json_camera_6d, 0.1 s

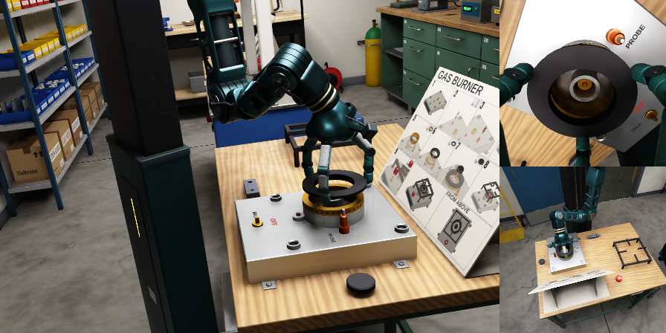R 164 28 962, 10 92 37, -99 14 -8, 117, tips 0 -67 153, 57 33 153, -58 34 153. Base. Camera 523, -11 -92 -37
{"arm": {"position": [0.164, 0.028, 0.962], "rotation": [0.123, 0.362, -0.924, -0.987, 0.140, -0.077], "gripper": 0.117, "thumb": [0.000, -0.067, 0.153], "index": [0.057, 0.033, 0.153], "middle": [-0.058, 0.034, 0.153]}, "base": [0.000, 0.000, 0.000]}

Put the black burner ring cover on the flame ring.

{"arm": {"position": [0.162, 0.032, 0.963], "rotation": [0.123, 0.362, -0.924, -0.987, 0.140, -0.077], "gripper": 0.103, "thumb": [0.000, -0.054, 0.154], "index": [0.039, 0.020, 0.153], "middle": [-0.039, 0.023, 0.154]}, "base": [0.000, 0.000, 0.000]}
